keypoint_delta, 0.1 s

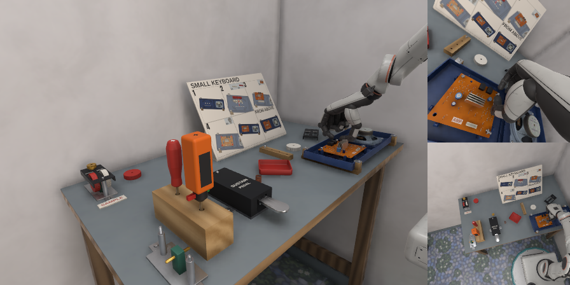R 444 330 911, -1 100 1, -59 -1 80, 9, tips 24 45 155, 25 89 157, 9 62 106, -14 57 94, -31 56 85. Camera 364, -1 33 94, 100 4 0

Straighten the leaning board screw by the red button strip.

R500500500495500507505500494t500506500i500495500m500500500r500500500l500500500
